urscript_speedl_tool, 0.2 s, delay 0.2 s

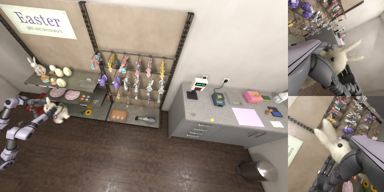R -852 894 496, -49 1 87, 86 20 48, 96, tips 14 -4 125, 30 143 97, 5 154 102, -20 145 97, -44 122 86. L -875 896 516, 69 -9 -72, -72 -23 -66, 96, tips 15 12 123, 28 -120 114, 5 -136 116, -15 -90 123, -42 -114 94. Base. Camera 1194, 4 80 60, 100 -5 0

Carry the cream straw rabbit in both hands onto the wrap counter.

speedl(in_tool([0.000, 0.000, 0.000, 0.00, 0.00, 0.00]), a=5) # right
rq_move(0) # right
set_thumb([0.000, -0.008, 0.000]) # right
set_index([0.000, 0.000, 0.000]) # right
set_middle([0.000, 0.000, 0.000]) # right
set_ring([0.000, 0.000, 0.000]) # right
set_little([0.000, 0.000, 0.000]) # right
speedl(in_tool([0.000, 0.000, 0.000, 0.00, 0.00, 0.00]), a=5) # left
rq_move(0) # left
set_thumb([0.000, 0.000, 0.000]) # left
set_index([0.000, 0.000, 0.000]) # left
set_middle([0.000, 0.000, 0.000]) # left
set_ring([-0.001, -0.020, -0.014]) # left
set_little([0.000, 0.000, 0.000]) # left
set_base([0.004, 0.033, -0.04])
